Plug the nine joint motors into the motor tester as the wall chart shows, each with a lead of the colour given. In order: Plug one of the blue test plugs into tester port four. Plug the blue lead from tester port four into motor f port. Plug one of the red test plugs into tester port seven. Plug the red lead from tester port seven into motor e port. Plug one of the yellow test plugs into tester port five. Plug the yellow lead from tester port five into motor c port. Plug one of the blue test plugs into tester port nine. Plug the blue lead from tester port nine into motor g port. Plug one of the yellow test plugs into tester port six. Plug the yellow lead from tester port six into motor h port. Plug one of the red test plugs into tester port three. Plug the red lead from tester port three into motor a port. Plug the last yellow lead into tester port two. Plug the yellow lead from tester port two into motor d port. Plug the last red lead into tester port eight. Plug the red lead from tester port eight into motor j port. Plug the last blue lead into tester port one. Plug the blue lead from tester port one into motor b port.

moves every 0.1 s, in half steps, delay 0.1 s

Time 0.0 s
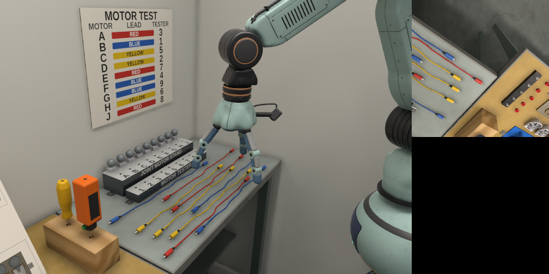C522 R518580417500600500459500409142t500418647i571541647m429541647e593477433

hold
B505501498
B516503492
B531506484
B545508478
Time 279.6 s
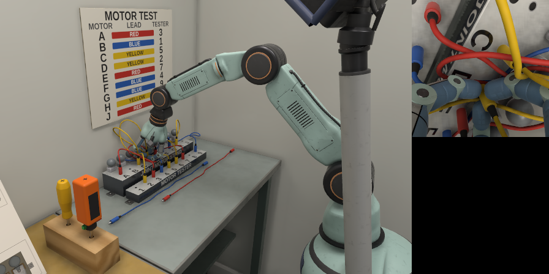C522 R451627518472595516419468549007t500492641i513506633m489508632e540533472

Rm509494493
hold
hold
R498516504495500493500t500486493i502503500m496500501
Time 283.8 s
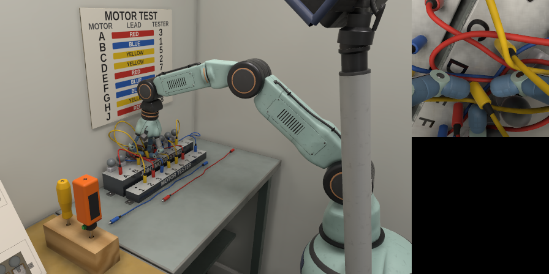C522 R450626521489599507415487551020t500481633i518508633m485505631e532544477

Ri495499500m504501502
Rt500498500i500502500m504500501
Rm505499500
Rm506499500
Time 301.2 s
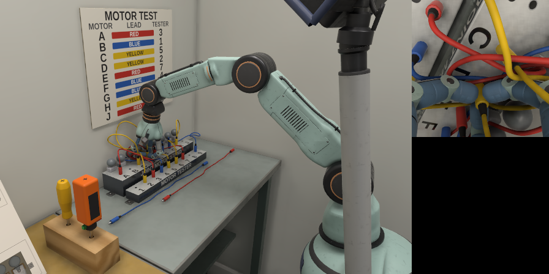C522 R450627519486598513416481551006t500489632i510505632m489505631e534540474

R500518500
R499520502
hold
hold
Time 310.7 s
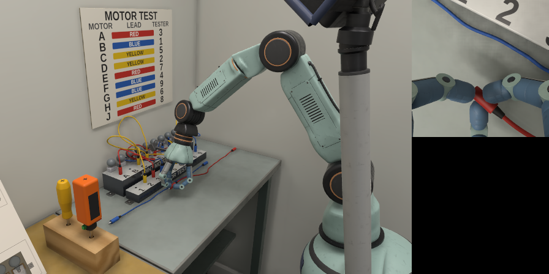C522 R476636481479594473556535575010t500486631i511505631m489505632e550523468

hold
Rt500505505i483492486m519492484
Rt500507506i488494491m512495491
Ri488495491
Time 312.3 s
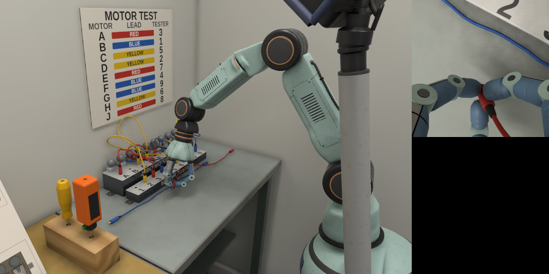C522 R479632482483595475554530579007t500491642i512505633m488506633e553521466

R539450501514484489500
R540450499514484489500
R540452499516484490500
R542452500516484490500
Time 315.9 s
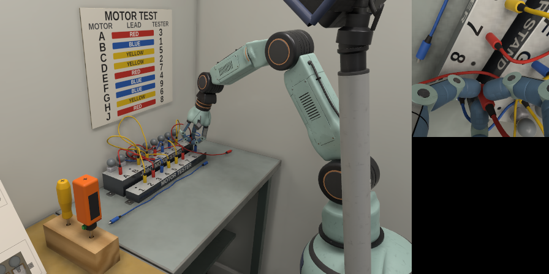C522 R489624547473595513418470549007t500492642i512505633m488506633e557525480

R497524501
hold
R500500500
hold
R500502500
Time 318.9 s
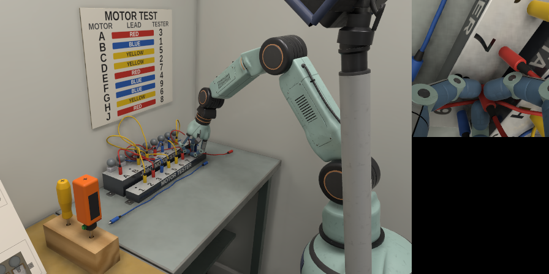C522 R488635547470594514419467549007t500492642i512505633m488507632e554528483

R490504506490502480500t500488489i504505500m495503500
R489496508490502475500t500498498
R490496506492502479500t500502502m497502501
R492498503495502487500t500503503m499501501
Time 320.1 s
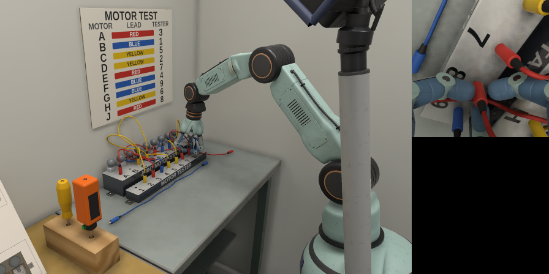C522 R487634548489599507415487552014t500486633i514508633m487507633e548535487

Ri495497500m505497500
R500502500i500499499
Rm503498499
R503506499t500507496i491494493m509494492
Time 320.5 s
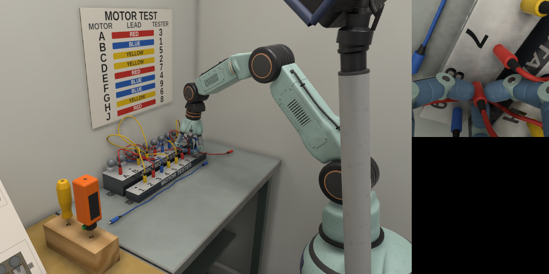C522 R486634548489599507415487552010t500485633i511507634m490506634e548535487

R503510499t500514491i482490486m517490485
R501512498t500518487i478487479m522487478
R500514500i479488481m521487480
R500518500
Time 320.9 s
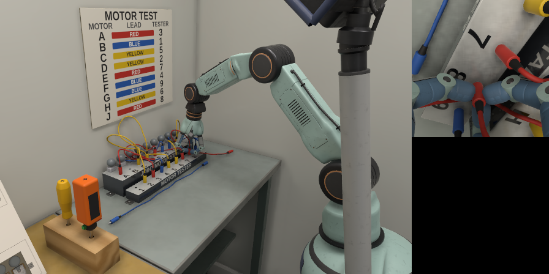C522 R487634548489599507415487552007t500486632i509506632m492506631e548535487

R500522500m519488483
R500526500
R500528500
hold
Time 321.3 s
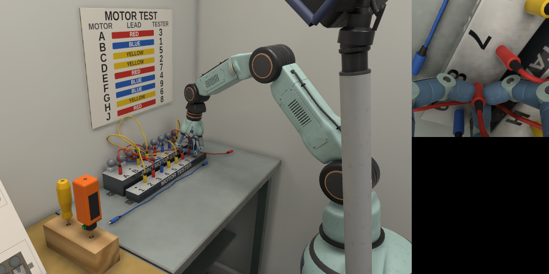C522 R487635548489599507415487552007t500486632i509506631m492506629e548535487

hold
hold
hold
R497518501t500517488m519488486
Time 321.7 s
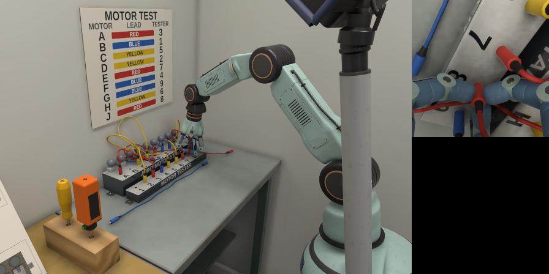C522 R487635548488599507415487552007t500486632i509506631m492506629e548535487

R497512501t500514491i483490486m515490490
R498506499t500506496i494496495m504496498
R498502499t500498499i504502500m494502503
R497500501t500497500i506504501m492503504
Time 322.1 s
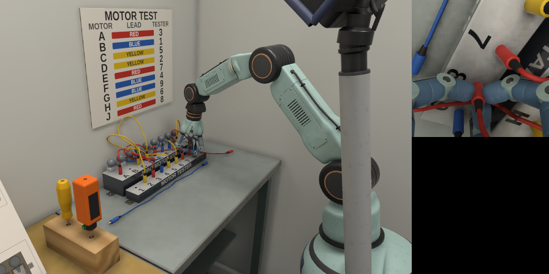C522 R487634548489599507415487552007t500485633i509505632m492506629e548535487

R496498503499498497500t500497500i507504501m493502503
Ri506503501
Rm498501501
Ri503502501
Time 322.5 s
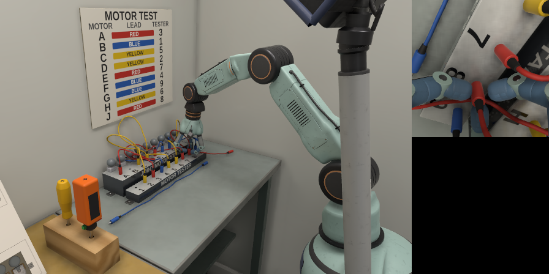C522 R486634548490599506415489551018t500482633i515508632m485508632e547536487

Rm499502501
hold
R499500497t500501500
R500500496
Ri501501501m500502500
hold
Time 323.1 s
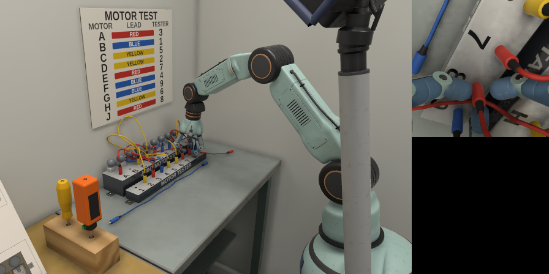C522 R487634548490599506415488551020t500483632i517510633m484509633e548535487

Rm501500500
Ri500500501m501500500
Rt500505500i496498500m505498500
Ri495497500m505497500
Rt500504500i495497499
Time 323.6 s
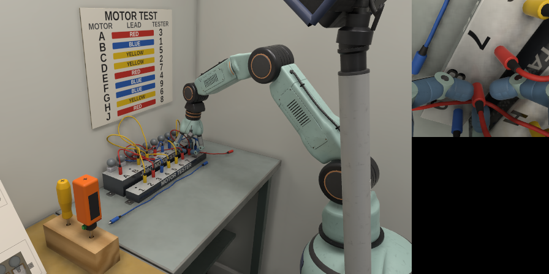C522 R486634548490599506415488551016t500485633i514509633m487508633e548535487

Rt500498500i495496499m505496499
Ri495497500m505496499
Rt500500499i500499500m501499499
Rt500508496i493495494m509495493
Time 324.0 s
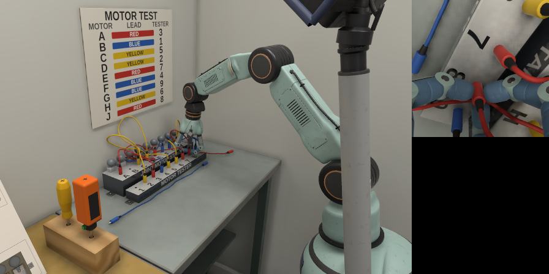C522 R486634548490599506415488551011t500484633i510506634m489507634e548535487

Rt500515491i485491486m517490485
Rt500518487i480488480m522487479
hold
R500502500m520488482
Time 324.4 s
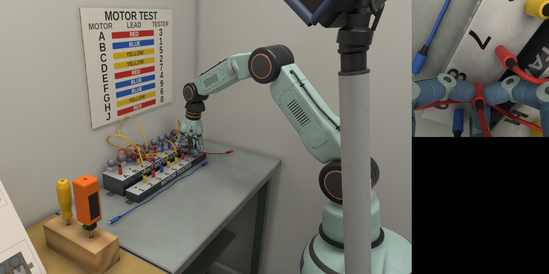C522 R487634548490599506415489551007t500486633i509506632m491505630e548535487

R500506500m520490484
R499510502
R499514502
R499516502
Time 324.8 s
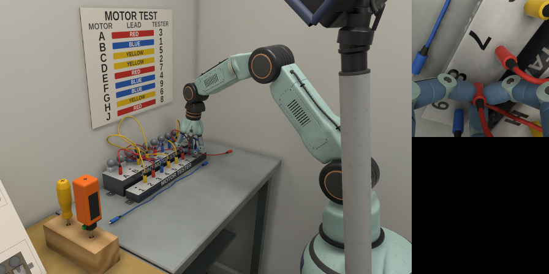C522 R487634548490599506415488551007t500487632i509506632m491504629e548535487

R501520503
R501524503
R499528502
R499530502m519490486
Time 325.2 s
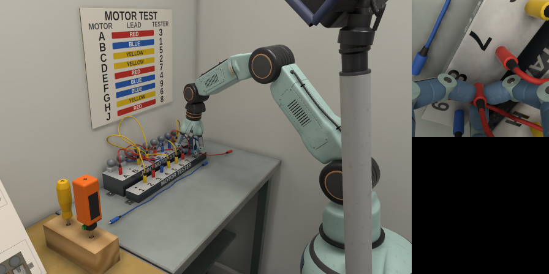C522 R487635548490599506415488551007t500487632i509506632m491504628e548535487

hold
hold
hold
hold
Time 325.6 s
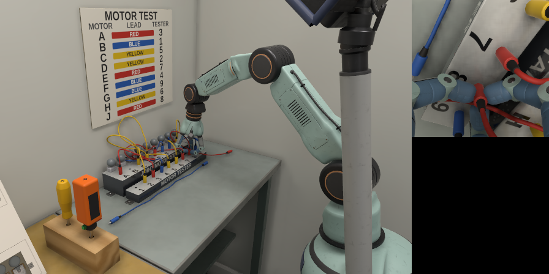C522 R487635548490599506415488551007t500487631i510506631m491504627e547535487

hold
hold
hold
hold
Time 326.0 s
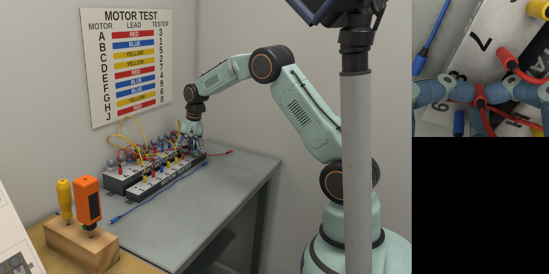C522 R487635548490599506415488551007t500487631i510506631m491504627e547535487

R501520503t500516490i481488484m517491490
R501512503500500500500t500509494i489493491m509496496
R501506503t500500499i500500499m498502503
R501502503t500496501i505503501m494505505
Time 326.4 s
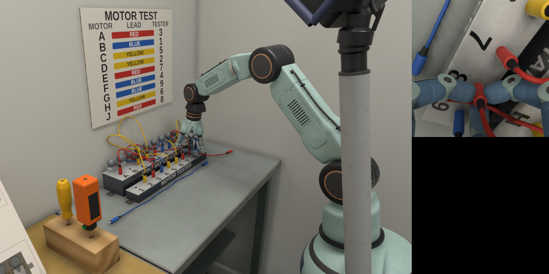C522 R487635548489599506415488551007t500487632i510506632m491504628e548535487

R500500504t500495501i506503501m493506505
R498498504i505502501m494505504
R499498502500502500500t500499500i504502501m497502501
Ri503501501m499500500
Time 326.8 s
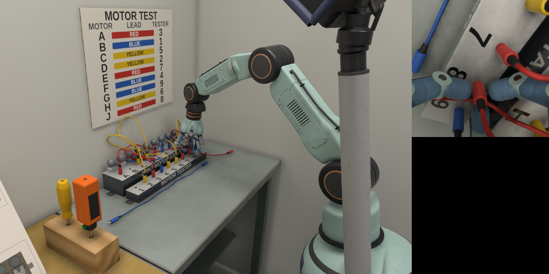C522 R487634548490599506415488551020t500482633i515509632m484509633e548535487

hold
Rm501500500
Ri500500501m501500500
R499500497
R500500496i499500500
R500500496
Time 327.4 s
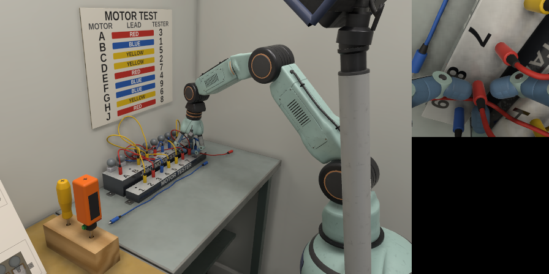C522 R487634548489599506415488552020t500482633i517509633m485509633e548535487

hold
hold
hold
Rt500505500i495497500m504497500
hold
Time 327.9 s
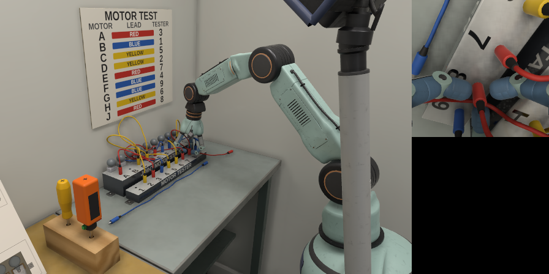C522 R487634548489599506415488552019t500482632i516509633m485509633e548535487

Rt500504500i495497499m504497500
Rt500499500i495497499m505497499
Ri495497500
Ri500499499m505497499
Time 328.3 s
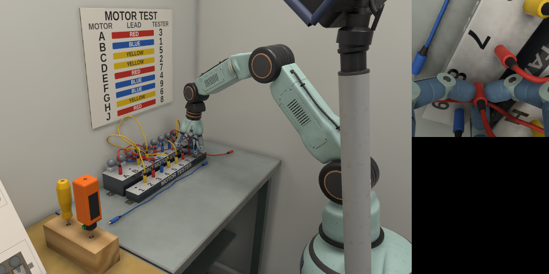C522 R487634548489599506415488552011t500485633i511507633m489507633e548535487

Rt500507496i492495493m509495494
Rt500514491i484491485m516491486
Rt500518487i479488479m521487479
Rt500516489i481489483m519489483
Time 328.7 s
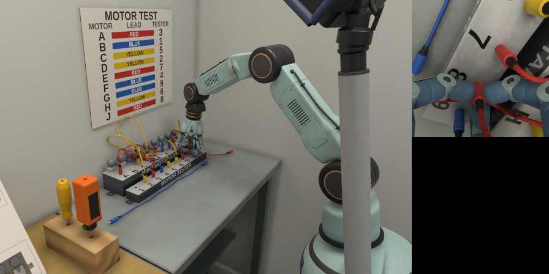C522 R487634548490599506415488552007t500486632i509506632m491505631e548535487

Rt500512492i485491488m514492490
Ri485490487
R500504500t500514490i483489484m516492488
R500508500t500516488i481488482m518491486
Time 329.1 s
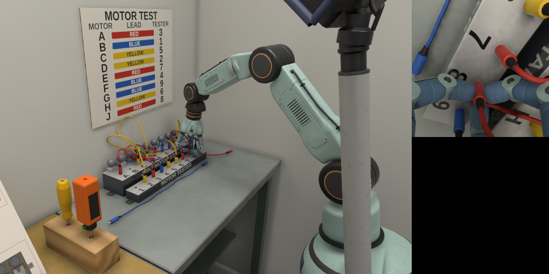C522 R487634548490599506415488552007t500486633i509506632m491504630e548535487

R499510502t500517487i479487480m519490484
R499514502
R499518502
R499522502m519490485
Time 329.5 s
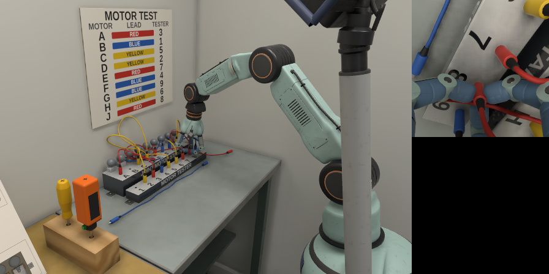C522 R487634548489599506416487552007t500487632i509506632m491504629e548535487

R499526502
R499528502
R499530502
hold
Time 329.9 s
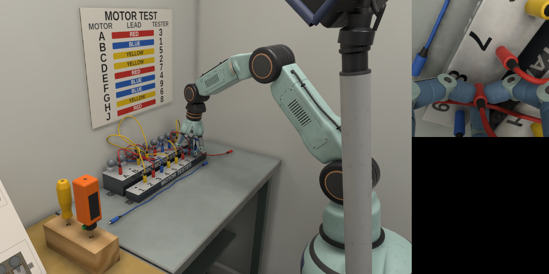C522 R487635548489599507416487552006t500487632i510506632m492504628e548535487

hold
hold
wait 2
R501516503
R501508503
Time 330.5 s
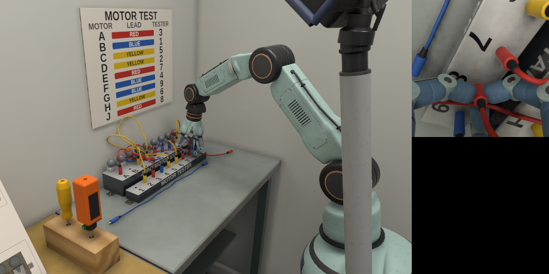C522 R487635548489599506416487552006t500487631i510506632m492504628e548535487

R501498503
R502490501
R502480501502500501500
R500468500
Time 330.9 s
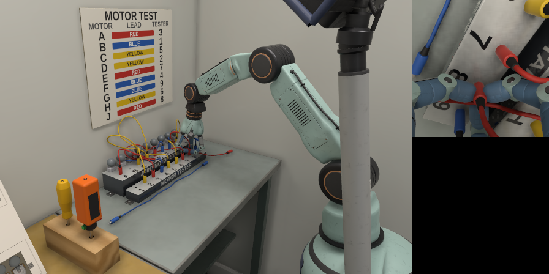C522 R487634548490599506415488552006t500487633i510506633m492503629e549534487

R500458500
R500452500t500515490i481489484m515493490
R500448500t500513491i483490486m513494492
R501448498
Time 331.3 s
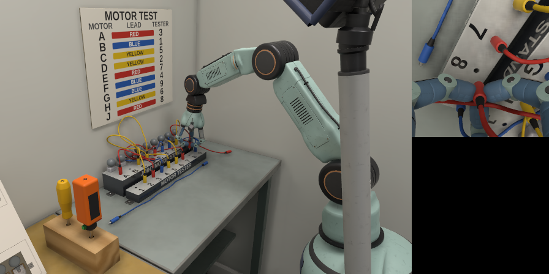C522 R487624548489599507416487552006t500487633i510506633m492503629e551531484

R503450493i483490485m514493491
R510454485t500514490i482489484m515493490
R517462475t500513490i483490485m514493491
R520472467
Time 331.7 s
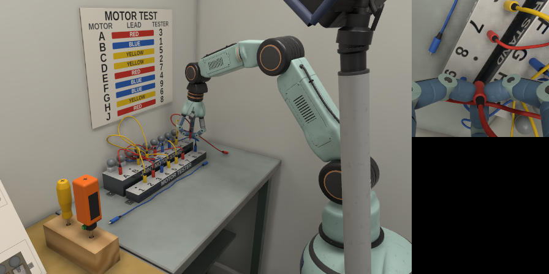C522 R488614546489599507416487552006t500487633i510506633m492503629e553528482

R519494469
R514516476
R508536488
R502548496
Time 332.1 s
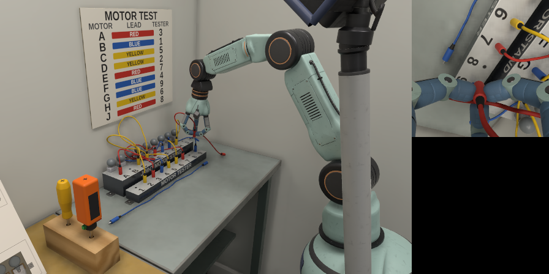C522 R492613540489599507416487552006t500487633i510506633m492503629e557523477

R497550505
R491542514
R484532524
R481520531
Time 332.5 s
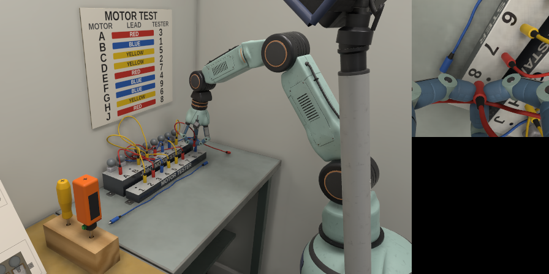C522 R491623541489599507416487552006t500487633i510506633m492503629e553527481

R481514531
R483512527
R490508517
hold
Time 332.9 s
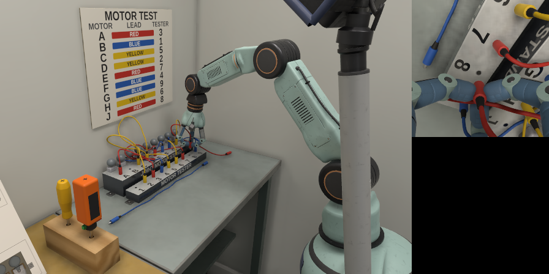C522 R487626547489599506415488552006t500487633i510506633m492503629e550532485

hold
hold
hold
hold
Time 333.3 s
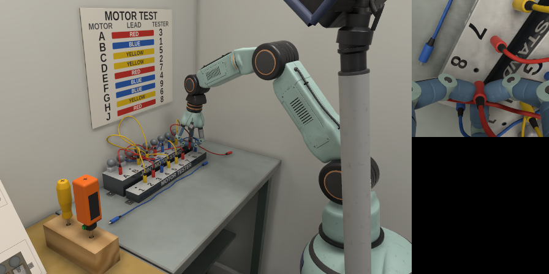C522 R487626548489599507416487552006t500487633i510506633m492503629e550532485

R502504501496498500500
R501510503489498499500
R501514503487498500500
R501516503487498500500
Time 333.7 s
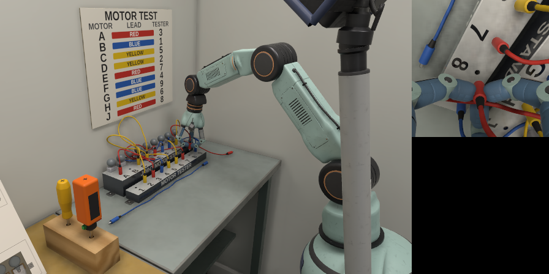C522 R487628548489599500415491552006t500487633i510506633m492503629e549535488

R501518503489498499500
R501518503
R500512500
hold
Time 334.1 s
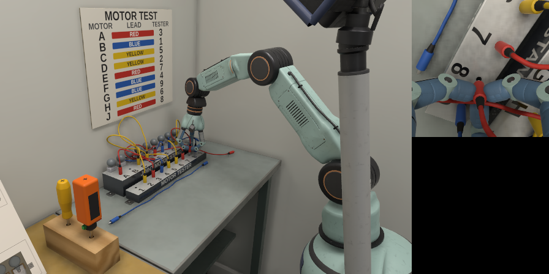C522 R488632548490599495414493551006t500487633i510506633m492503629e548537490

hold
hold
R500502500
R500506500
R500508500
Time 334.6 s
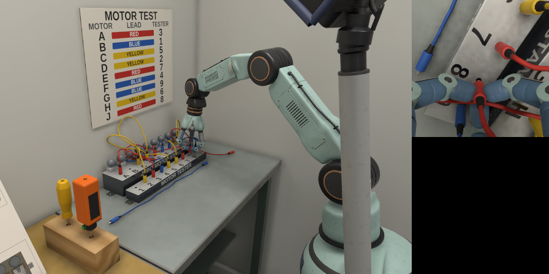C522 R487632548490599495414493551006t500487633i510506633m492503629e548537490

R500508500
R500508500
R500510500
R500512500t500515489i481489483m515492489
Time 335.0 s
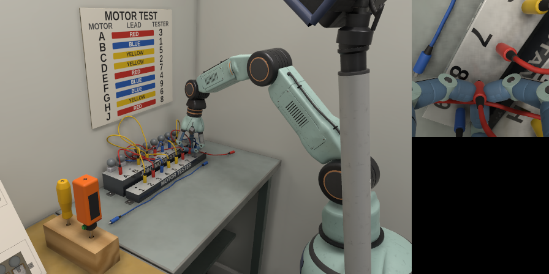C522 R487634548489599496414493551006t500487633i510506633m493504629e547538491

R500514500t500516487i479488480m517491486
R500516500498500499500t500518486i477487478m519490484
R500518500
R500522500m519490485
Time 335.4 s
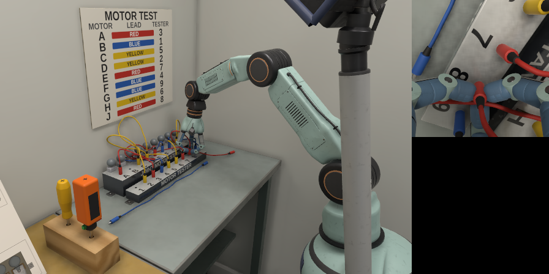C522 R487634548489599495414493551006t500487633i510506633m493504629e547539491

R500524500
hold
hold
R500514500t500516488i479488481m516491488
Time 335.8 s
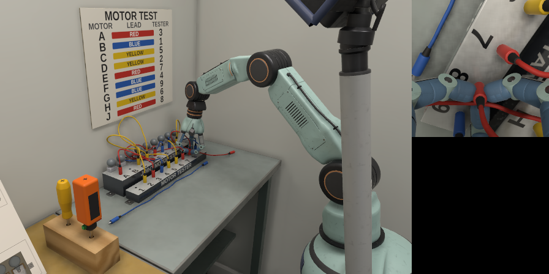C522 R487635548489599495414493551006t500487633i511506633m493504628e547539491

R500508500500500500500t500508493i488493490m507496496
R500504500506502501500t500499498i500500497m496503502
R498502499512502499500t500496500i505503500m492505505
R496500498513502500500t500496500i505503500m491506505
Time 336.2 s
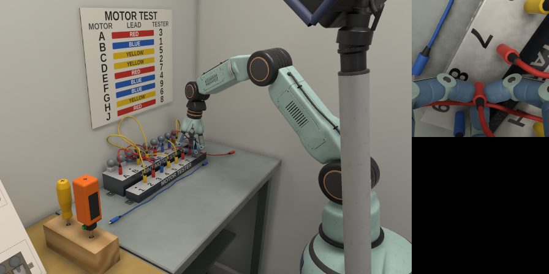C522 R487635548489599498415491552009t500485632i511506632m491505629e547538490

R496498498513502500500t500497501i505503501m493504504
hold
R497498501
Rt500501500m499501500
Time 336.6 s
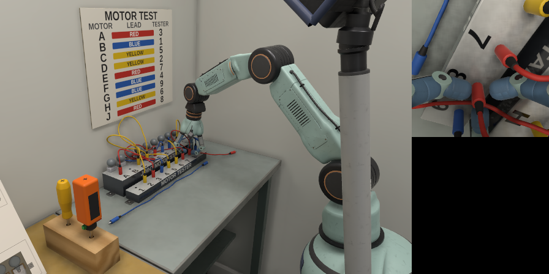C522 R487635548489599505415488552021t500482633i516509633m483509633e548535488

Ri500500501m500501500
hold
Rt500505500i496498500m505499500
R501500498i495498500m505498500
Rt500505499i495498499m505498499
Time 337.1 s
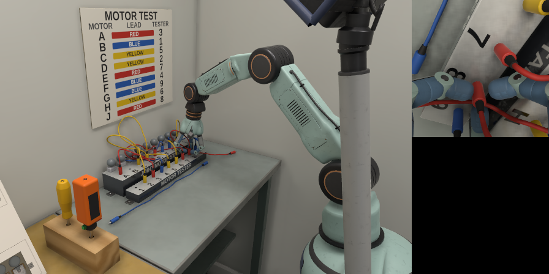C522 R487634548489599505415488552016t500485633i515508633m485508633e548536488

Rt500498499i495497499m505497499
R503502499i499499499m505497499
Rt500498500m505497499
Rt500503499i495497497m504498497
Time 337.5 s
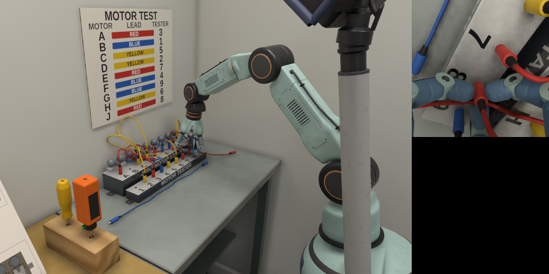C522 R487634548489599505415488552012t500485632i512507633m489506633e548535487

R500504500t500510494i487492490m512494490
R500508500t500516489i480488482m519490482
R500510500t500516488i479488480m520489481
R499514502t500516489i479488481m518490484
